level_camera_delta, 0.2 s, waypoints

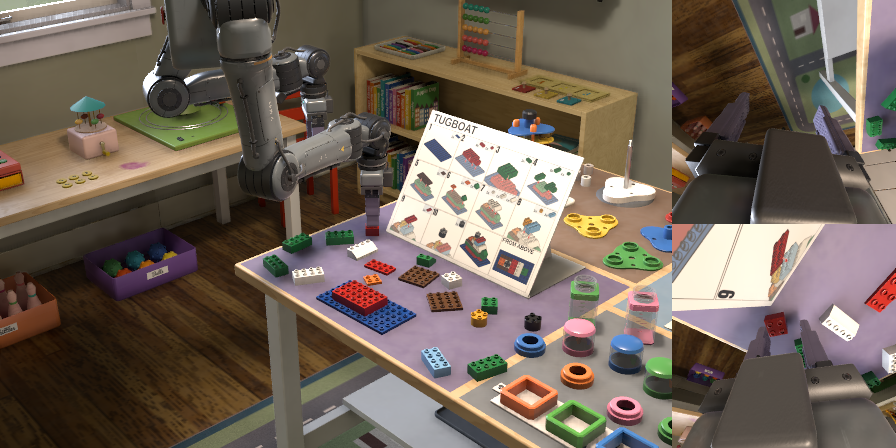R 54 901 1897, 0 100 0, -7 0 -100, 45. L -80 812 2152, 0 100 0, 17 0 -99, 94. Base. Camera 952, -2 44 90, 100 3 0

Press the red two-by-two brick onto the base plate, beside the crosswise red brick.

R500506512500496500500 L500500500 B500500500
